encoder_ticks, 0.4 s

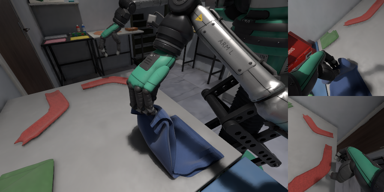R joints 99 51 -95 92 69 -56 38, 618 -202 300, 0 0 -100, 98 18 0, 44, tips 15 17 124, 21 76 125, 4 77 125, -12 77 122, -28 78 109. L joints 37 39 -29 128 26 -115 66, 447 201 277, -11 -6 -99, -88 -46 12, 3, tips 16 -40 123, 20 -58 126, 4 -57 124, -13 -52 122, -28 -53 109. Torso joints 246. Base. Camera 450 467 487, 2 -82 -57, -100 1 -5
3174,2628,972,3099,2832,1409,2484,44,15,17,124,21,76,125,4,77,125,-12,77,122,-28,78,109,2468,2487,1720,3501,2342,738,2796,3,16,-40,123,20,-58,126,4,-57,124,-13,-52,122,-28,-53,109,246,0,0,2048

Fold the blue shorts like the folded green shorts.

3173,2627,972,3099,2832,1410,2484,44,15,17,124,21,76,125,4,77,125,-12,77,122,-28,78,109,2489,2551,1631,3579,2394,735,2922,0,19,-68,109,20,-39,118,4,-50,121,-13,-52,122,-28,-53,109,246,0,0,2048
